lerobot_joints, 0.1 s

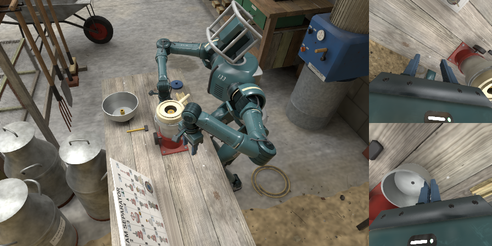R joints 90 30 -103 110 -93 79 -75, 392 -80 763, -1 0 -100, -40 -91 1, 4. L joints 119 75 -93 110 -74 111 -123, 371 370 990, 1 0 -100, 34 -94 1, 52. Torso joints 261. Base. Camera 564 994 1854, -18 -65 -74, -97 25 1
{"right_j1.pos": 90.5, "right_j2.pos": 29.7, "right_j3.pos": -102.7, "right_j4.pos": 110.4, "right_j5.pos": -93.4, "right_j6.pos": 78.5, "right_j7.pos": -75.2, "right_grip.pos": 4, "left_j1.pos": 119.4, "left_j2.pos": 75.3, "left_j3.pos": -92.7, "left_j4.pos": 109.5, "left_j5.pos": -73.8, "left_j6.pos": 110.9, "left_j7.pos": -123.2, "left_grip.pos": 47, "t1.pos": 260.7, "forward.pos": 0.0, "left.pos": 0.0, "turn_left.pos": 0.0}

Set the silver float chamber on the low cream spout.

{"right_j1.pos": 94.2, "right_j2.pos": 30.4, "right_j3.pos": -99.4, "right_j4.pos": 111.2, "right_j5.pos": -88.8, "right_j6.pos": 82.0, "right_j7.pos": -75.8, "right_grip.pos": 0, "left_j1.pos": 119.4, "left_j2.pos": 75.3, "left_j3.pos": -92.7, "left_j4.pos": 109.6, "left_j5.pos": -73.8, "left_j6.pos": 110.9, "left_j7.pos": -123.2, "left_grip.pos": 48, "t1.pos": 260.9, "forward.pos": -0.1, "left.pos": 0.1, "turn_left.pos": 0.0}
